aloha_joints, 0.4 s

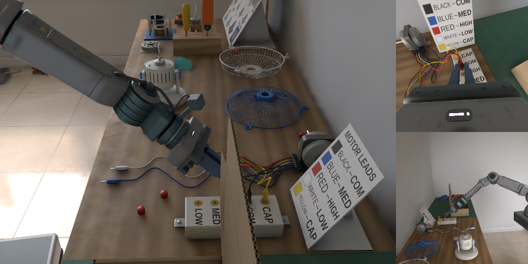R joints 45 62 33 78 -124 15 -82, 774 -339 106, 73 -30 -62, -37 -93 1, 10. Torso joints 542. Camera 628 -920 589, 13 83 -54, 99 -15 -1
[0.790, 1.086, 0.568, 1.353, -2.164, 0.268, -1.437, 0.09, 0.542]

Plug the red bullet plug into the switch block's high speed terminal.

[0.877, 1.177, 0.717, 1.376, -2.432, 0.377, -1.307, 0.00, 0.541]
